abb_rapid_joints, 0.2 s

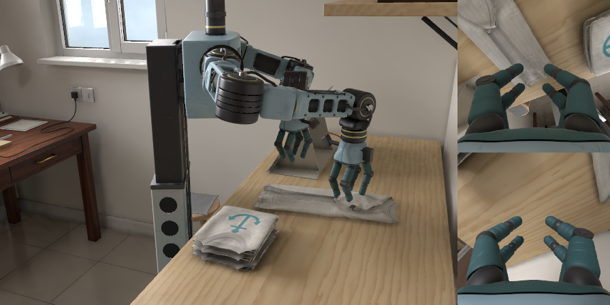R joints 82 87 -92 117 85 -81 -10, 391 -381 1006, 0 0 -100, 76 64 0, 34, tips 19 -25 131, 19 25 131, -19 25 131, -19 -25 131. L joints 71 -3 -87 102 -108 98 -36, 283 -108 1005, 0 0 -100, -77 -64 0, 30, tips 19 23 131, 19 -23 131, -19 -23 131, -19 23 131. Torso joints 794. Base. Camera 109 -1420 1483, -2 94 -34, 100 1 -2
T_ROB_R: MoveAbsJ [82.0,86.6,-91.8,116.8,85.0,-81.2,-9.6], vmax, fine, tool0;
T_ROB_R: g_MoveTo 34.2;
T_ROB_R: Set_thumb [18.6,-25.2,131.2];
T_ROB_R: Set_index [18.6,25.2,131.0];
T_ROB_R: Set_middle [-18.6,25.2,131.0];
T_ROB_R: Set_ring [-18.6,-25.4,130.9];
T_ROB_L: MoveAbsJ [71.2,-3.2,-87.4,102.5,-107.7,97.6,-36.0], vmax, fine, tool0;
T_ROB_L: g_MoveTo 30.1;
T_ROB_L: Set_thumb [18.6,23.0,130.9];
T_ROB_L: Set_index [18.6,-23.3,131.3];
T_ROB_L: Set_middle [-18.6,-23.1,131.1];
T_ROB_L: Set_ring [-18.6,23.0,131.2];
Set_torso [793.6];
Set_base [0.0,0.0,0.0];

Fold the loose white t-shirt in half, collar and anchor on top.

T_ROB_R: MoveAbsJ [82.1,86.6,-91.8,116.9,84.9,-81.3,-9.5], vmax, fine, tool0;
T_ROB_R: g_MoveTo 34.3;
T_ROB_R: Set_index [18.6,25.3,131.0];
T_ROB_R: Set_middle [-18.6,25.1,131.1];
T_ROB_R: Set_ring [-18.6,-25.6,131.0];
T_ROB_L: MoveAbsJ [71.2,-3.1,-87.3,102.7,-107.7,97.6,-35.9], vmax, fine, tool0;
T_ROB_L: g_MoveTo 29.8;
T_ROB_L: Set_thumb [18.6,22.7,130.9];
T_ROB_L: Set_index [18.6,-23.5,131.2];
T_ROB_L: Set_middle [-18.6,-22.9,131.5];
T_ROB_L: Set_ring [-18.6,22.7,131.5];
Set_base [16.9,9.9,-6.4];
